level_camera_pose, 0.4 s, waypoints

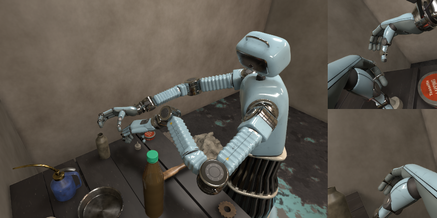R -261 652 801, -18 49 -85, -97 -25 7, 78, tips 16 42 127, 25 136 128, 6 136 127, -11 137 122, -27 139 107. L -121 673 732, 0 100 0, 97 0 -25, 50, tips 16 -56 128, 25 -122 127, 6 -124 128, -11 -122 122, -28 -124 106. Camera 730, 0 56 83, 100 -1 0
R435663450482549415403475507078t500500500i500500500m500500500r500500500l500500500 L470668433500600500597500475050t500500500i500500500m500500500r500500500l500500500

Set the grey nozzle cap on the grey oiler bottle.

R435663450482548414403476506078m500501500 L470676433500600500597500475040t500491500i500506500m500504500r500501500l500501500
